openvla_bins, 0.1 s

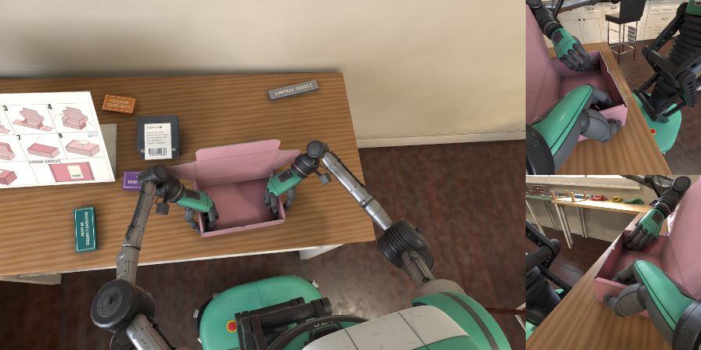R 48 108 1103, -6 81 58, -95 12 -27, 3, tips 19 35 123, 22 53 126, 3 52 126, -13 52 120, -28 54 108. L -173 153 1059, 0 79 61, -98 13 -17, 8, tips 16 -35 123, 22 -57 124, 4 -59 124, -13 -59 121, -28 -59 109. Base. Camera 1105, 13 -32 -94

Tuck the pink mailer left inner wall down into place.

128 128 128 128 128 128 0 128 128 128 128 128 128 128 128 128 128 128 128 128 128 128 128 128 127 125 128 128 0 128 128 128 128 128 128 128 128 128 128 128 128 128 128 128 128 128 128
